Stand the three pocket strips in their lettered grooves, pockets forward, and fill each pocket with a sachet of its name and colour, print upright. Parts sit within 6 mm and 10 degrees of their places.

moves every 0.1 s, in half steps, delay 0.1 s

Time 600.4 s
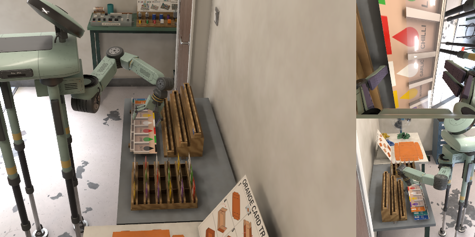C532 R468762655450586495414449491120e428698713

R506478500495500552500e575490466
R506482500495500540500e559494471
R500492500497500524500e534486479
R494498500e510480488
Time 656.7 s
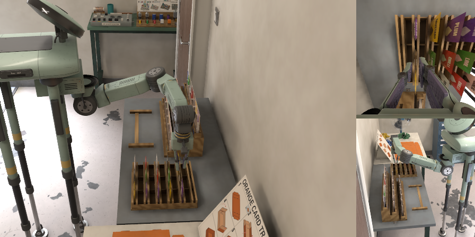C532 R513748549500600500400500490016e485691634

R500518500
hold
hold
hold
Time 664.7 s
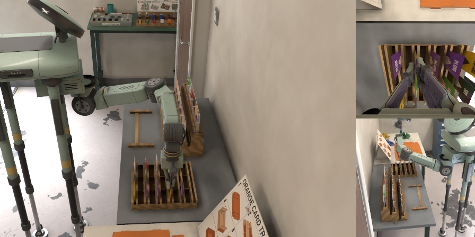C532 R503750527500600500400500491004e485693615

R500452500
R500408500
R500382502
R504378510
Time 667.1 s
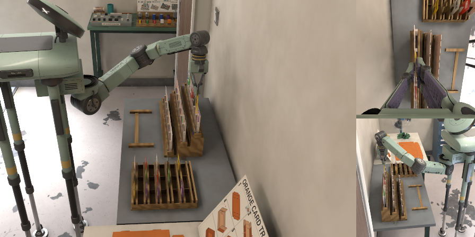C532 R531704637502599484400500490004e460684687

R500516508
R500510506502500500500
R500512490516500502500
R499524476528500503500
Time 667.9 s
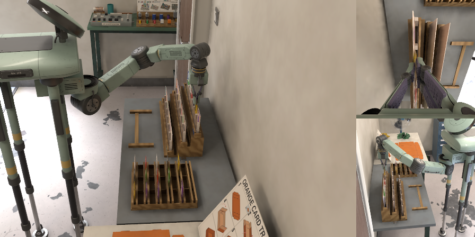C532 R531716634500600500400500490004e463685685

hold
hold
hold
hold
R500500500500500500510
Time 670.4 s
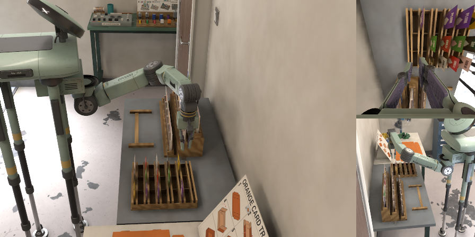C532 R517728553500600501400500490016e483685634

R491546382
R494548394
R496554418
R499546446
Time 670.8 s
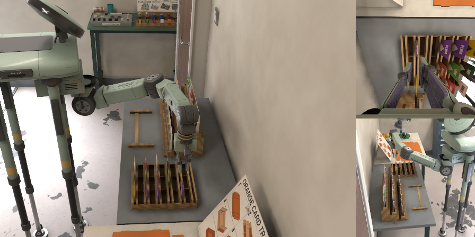C532 R515738531500600501400500490016e483690614

R501524476
hold
hold
hold
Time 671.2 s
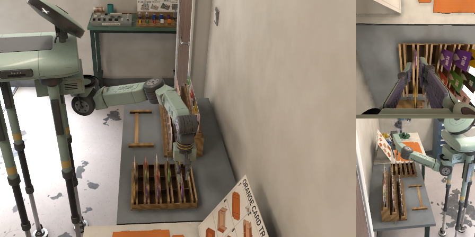C532 R515741528500600500400500490016e483692612

R502536500
R500564500500500500484
R500550502
R500516500
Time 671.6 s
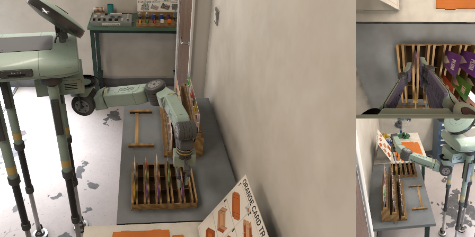C532 R515750528500600500400500490011e485696613

hold
R500500500
hold
hold
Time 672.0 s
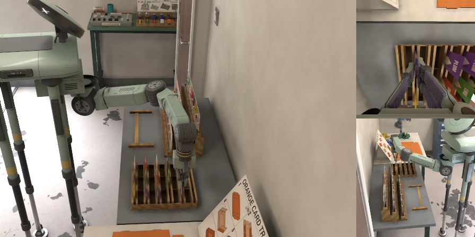C532 R515750528500600500400500490004e485696613

hold
R500492500
R500450500
R500402500
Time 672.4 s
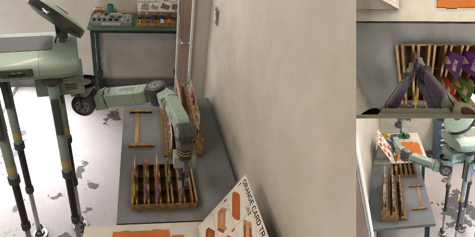C532 R516746528500600500400500490004e484694613

R500376504
R502374514500500500500
R509390544498500500500
R516410580
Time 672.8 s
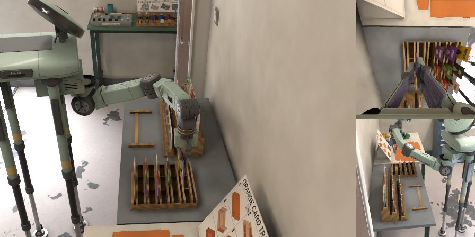C532 R516720532500600499400500491004e480683612

R525436609498500500500
R527460621496500502500
R529470627
R529470631498500500500
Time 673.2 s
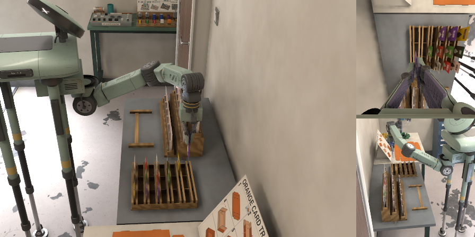C532 R522709557501600496400500490004e479678634

R527470627498500500500
R527470627496500500500
R527470629
R525476627496500500500
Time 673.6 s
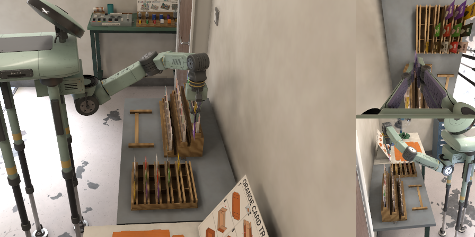C532 R527702585501600493400501491004e475676654

R523488629492500500500
R521502630490500500500
R517512616490500500500
R514514596492500500500
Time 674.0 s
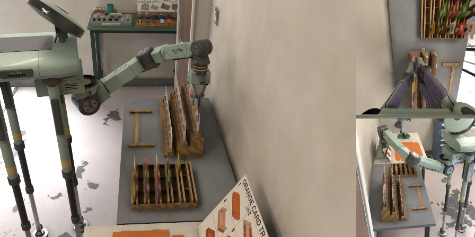C532 R532702612502599486400500491004e469680673

R507518556496500500500
R502520520
R500516508
R500510504502500500500
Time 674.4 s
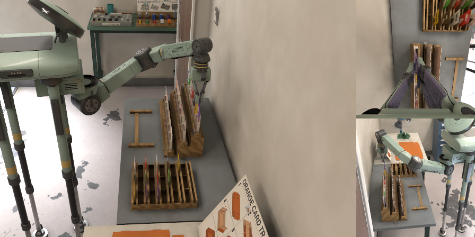C532 R533705619501599485400500491004e467683679

R500514492514500502500
R499526476528500503500
R499542476524500501500
R498550486512498500500
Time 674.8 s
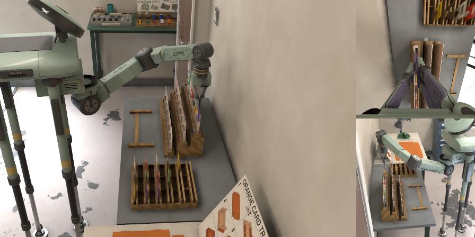C532 R533711616500600498400500491004e469682673

R498538496
R500514500500500500500
R500500500
hold
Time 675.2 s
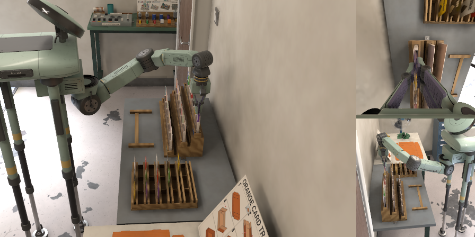C532 R532716616500600500400500490004e470684674

hold
hold
R500498498
hold
hold
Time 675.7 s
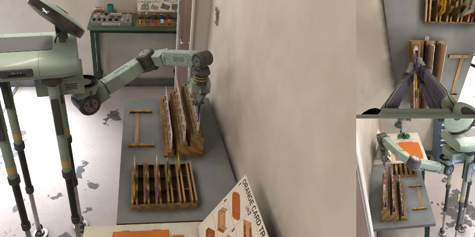C532 R532716616500600500400500490004e470683674

hold
R500500500500500500510
hold
hold
hold
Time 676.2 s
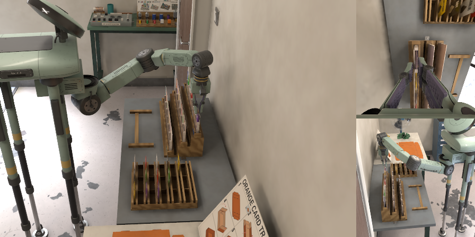C532 R532716616500600500400500490016e470683674

R486498484
R461494459
R437506437
R418532426
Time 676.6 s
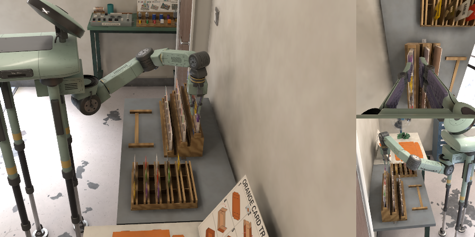C532 R525716608501600500400501490016e469682674

R414550418
R420550406
R431542392
R449532381
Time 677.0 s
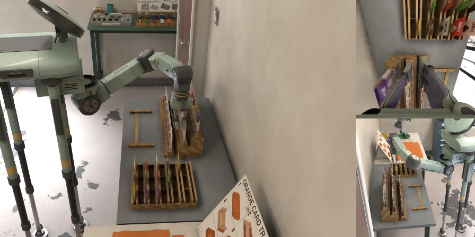C532 R508725588501600500400501490016e472683669

R459526373
R463524371
R465522371e538518395
R465522371e535530387
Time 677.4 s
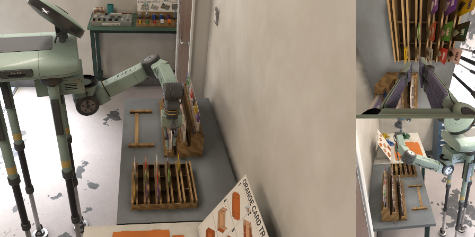C532 R500730561500600501400500490016e480683648

R465524369e525524383
R467522371
R471528385
R482544406
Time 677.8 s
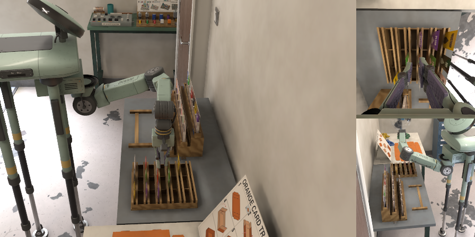C532 R493736534500600501400500490016e483687623

R490542436
R497522470
hold
hold
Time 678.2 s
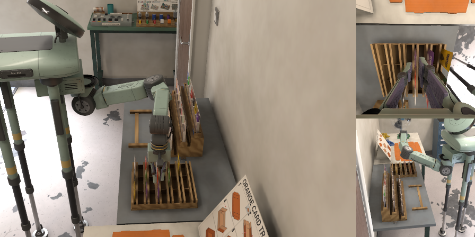C532 R491741526500600500400500490016e483690615

hold
R500502500
hold
R500502500
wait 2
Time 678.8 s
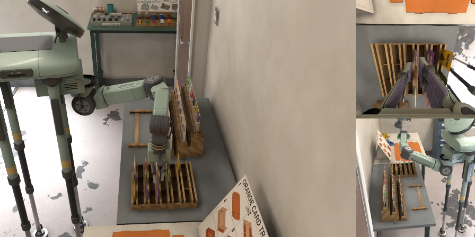C532 R491741526500600500400500490016e483690615

hold
R500534500
R500564500500500500484
R500552500
R500518500
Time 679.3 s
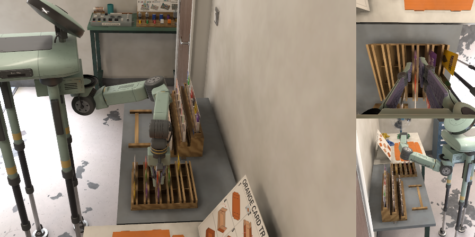C532 R491750526500600500400500490013e485694616

hold
hold
hold
hold
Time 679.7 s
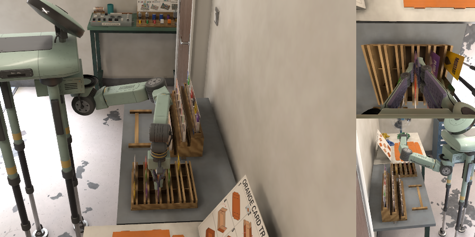C532 R491750526500600500400500490005e485694616

hold
R500492500
R500452500
R500406500
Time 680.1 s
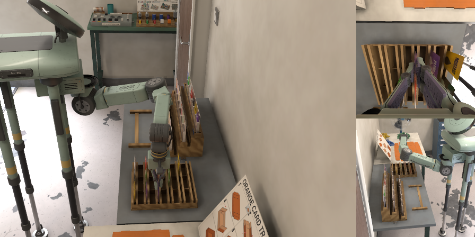C532 R491749526500600500400500490004e484692616

R500380502
R502378510
R513396542500500500500
R524420577498500500500
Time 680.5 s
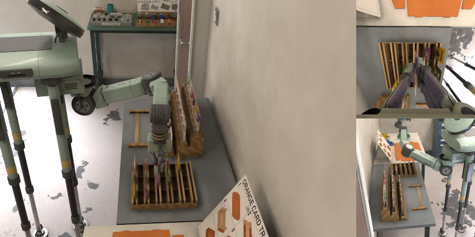C532 R492724528500600500400500491004e480681617

R530454605
R535480619498500500500
R537492623498500500500
R537494625498500502500
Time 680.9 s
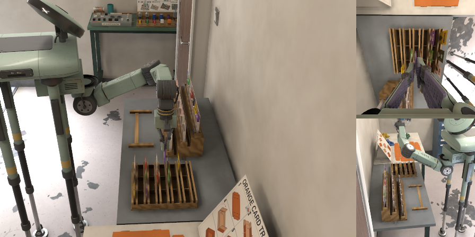C532 R498715550501600497400501490004e480679640

R537494627498500502500
R537496627498500500500
R537496625498500500500
R535494625
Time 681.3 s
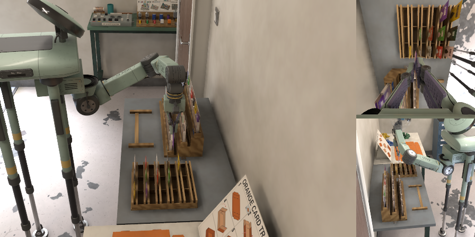C532 R506713577501600494400501490004e475682663

R533494627498500502500
R527496625498500500500e464528583
R517498630498500500500e456530585
R505500630498500500500e434504586
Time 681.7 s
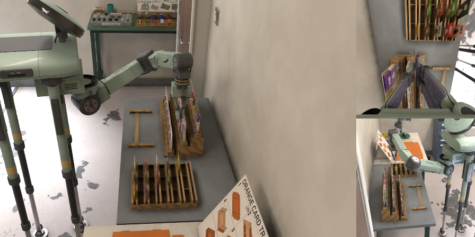C532 R512712603501600492400500491004e467687681

R495500630498500500500e426498582
R491500630498500500500e424504576
R493502628498500500500e422500566
R495502628498500500500e425500556
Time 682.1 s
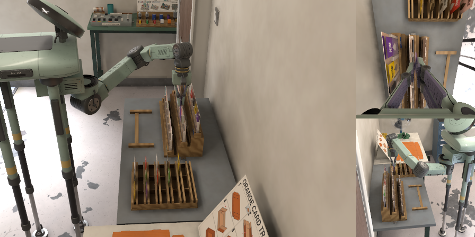C532 R511712632501599490400500491004e450688698

R493500626498500500500e429502548
R491500630498500500500e427494540
R493500626498500500500e437498531
R493500630498500500500e439496525
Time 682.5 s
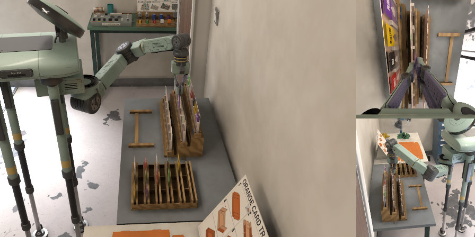C532 R510712659501599487400500491004e435688707

R493502626498500500500e446492519
R493500630498498500500e456500517
R493502628498498500500e470512515
R495508624498500500500e476504509
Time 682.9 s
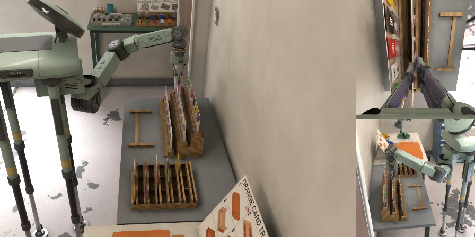C532 R508712687501599485400500490004e425688711

R499516612e482488500
R502520590
R503524552
R502524520
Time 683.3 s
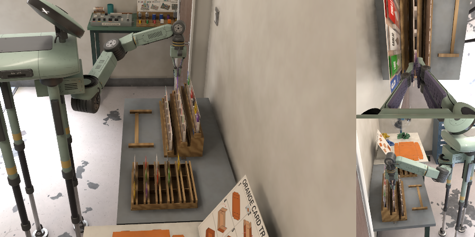C532 R508716709501599483400500490004e423688712

R500516508
R500508504504500500500
R500514490516500502500
R501526476526500503500
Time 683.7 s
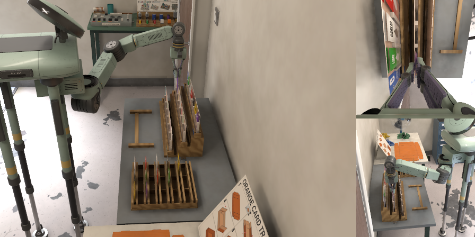C532 R508719710501599486400500490004e422689712

R499542478524500501500
R500550488512500500500
R500536496
R500512498
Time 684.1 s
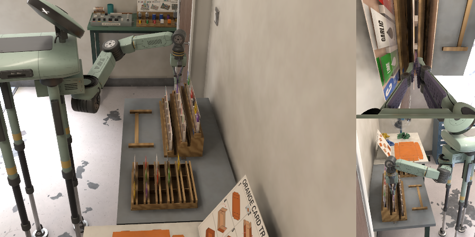C532 R508728707500600500400500490004e420690713

hold
hold
R500500500
hold
R500500500500500500510
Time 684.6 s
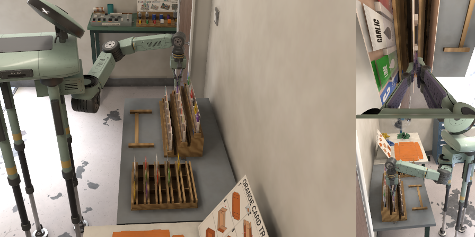C532 R508729706500600500400500490004e420690713

hold
R500500500
hold
R500490480
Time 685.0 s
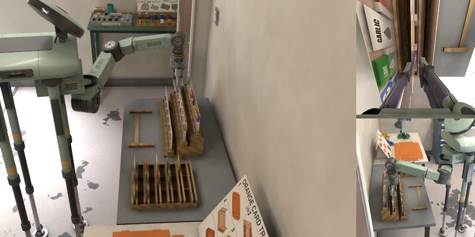C532 R508728706500600500400500490016e420690713

R499474446
R502470412
R505482386
R507498376
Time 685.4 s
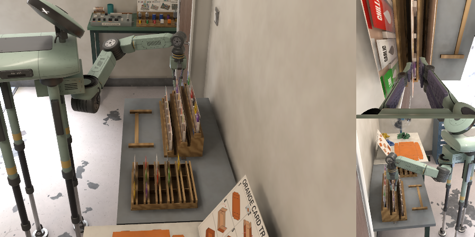C532 R508724690501600500400501490016e423686711

R507502372
R507502372
R509500372
R509500370
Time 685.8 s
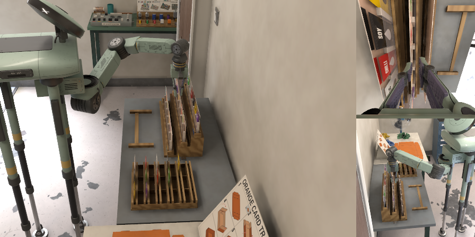C532 R510724659500600501400500490016e433682705

R507502372e569500464
R507502372e575508460
R509502374
R509500372
